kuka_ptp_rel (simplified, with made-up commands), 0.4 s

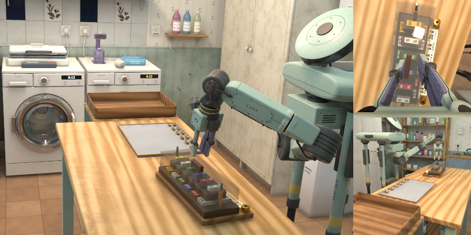R joints -75 108 62 102 53 101 37, 636 87 162, 4 -26 -96, -97 -25 3, 30. Torso joints 603. Base. Camera 1184 1472 708, -30 -91 -28, -95 30 6

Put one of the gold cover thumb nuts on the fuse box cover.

PTP_REL {A1 2.11, A2 5.24, A3 -0.51, A4 4.02, A5 -3.04, A6 -2.11, A7 -22.23}
GRIP(37.8)
